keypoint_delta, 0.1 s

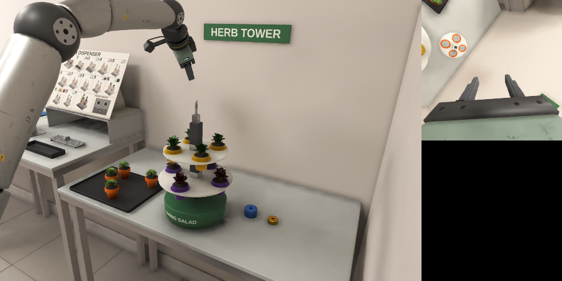R -76 127 1006, 15 72 68, -39 -58 71, 59. Base. Camera 560, 1 35 94, 100 -2 0

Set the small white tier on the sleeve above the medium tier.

R486512530536486501501511494 B500500500
